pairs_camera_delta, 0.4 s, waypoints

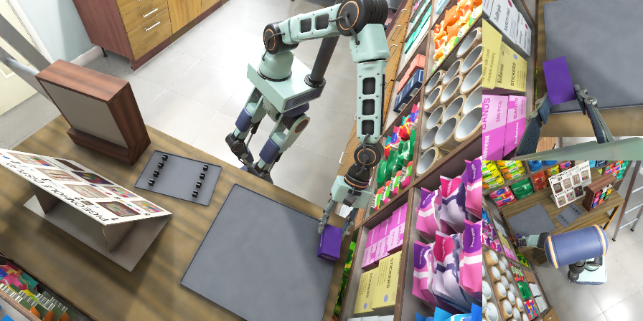R 295 226 800, -20 87 45, -95 -28 12, 53. Base. Camera 1656, 7 -57 -82

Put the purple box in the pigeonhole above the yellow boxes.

position x=+1 y=-8 z=-11 grip=-3 | base forward=+0 left=+0 turn_left=+0.0
